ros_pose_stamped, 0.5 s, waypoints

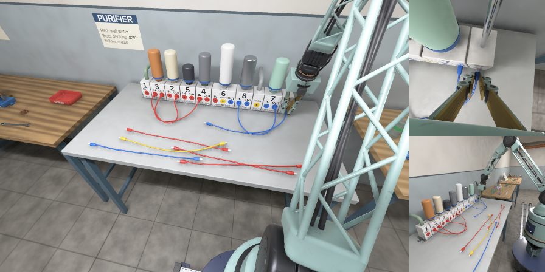R 605 -564 63, 21 -15 -97, -57 -82 0, 15. Base. Head -24 45. Camera 55 177 651, 65 -29 -70, -41 -91 0
pose: {position: {x: 0.6053, y: -0.5639, z: 0.0632}, orientation: {x: 0.946, y: -0.297, z: 0.124, w: 0.040}}
gripper: {position: 0.0146}
base: {forward: 0.0000, left: 0.0000, turn_left: 0.000}
head: {pan: -0.418, tilt: 0.781}

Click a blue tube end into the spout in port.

pose: {position: {x: 0.6229, y: -0.5760, z: 0.0634}, orientation: {x: 0.944, y: -0.296, z: 0.138, w: 0.044}}
gripper: {position: 0.0000}
head: {pan: -0.424, tilt: 0.778}
